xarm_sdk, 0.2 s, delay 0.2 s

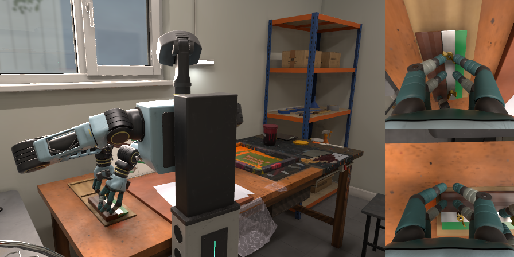R 185 263 54, -7 47 -88, 99 14 0, 9, tips 19 -13 131, 19 13 131, -19 13 131, -19 -13 131. L 315 233 52, 0 0 -100, 8 -100 0, 11, tips 19 14 131, 19 -14 131, -19 -13 131, -19 13 131. Base. Camera -829 476 574, 84 -50 -21, -51 -86 0
right.set_servo_cartesian([184.7, 263.4, 53.8, -180.0, -28.2, 98.1])
right.set_gripper_position(72)
right.move_thumb(18.9, -12.7, 131.0)
right.move_index(18.6, 12.9, 131.0)
right.move_middle(-18.6, 13.2, 131.0)
right.move_ring(-18.6, -12.5, 131.0)
left.set_servo_cartesian([314.8, 232.9, 52.1, -179.9, 0.0, 4.6])
left.set_gripper_position(85)
left.move_thumb(18.7, 13.5, 130.9)
left.move_index(18.6, -13.9, 131.2)
left.move_middle(-18.6, -13.3, 130.9)
left.move_ring(-18.6, 13.3, 130.8)
base.move(0.0, 0.0, 0.0)

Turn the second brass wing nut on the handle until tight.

right.set_servo_cartesian([185.8, 263.2, 47.0, -179.9, -28.2, 98.0])
right.set_gripper_position(70)
right.move_thumb(19.1, -12.7, 131.0)
right.move_index(18.6, 12.4, 131.0)
right.move_middle(-18.6, 15.1, 132.9)
right.move_ring(-18.6, -16.0, 132.2)
left.set_servo_cartesian([325.0, 250.6, 51.4, -180.0, -0.1, -59.9])
left.set_gripper_position(72)
left.move_thumb(18.7, 12.8, 130.5)
left.move_index(18.6, -13.3, 131.7)
left.move_middle(-18.6, -12.7, 130.8)
left.move_ring(-18.6, 13.1, 130.7)
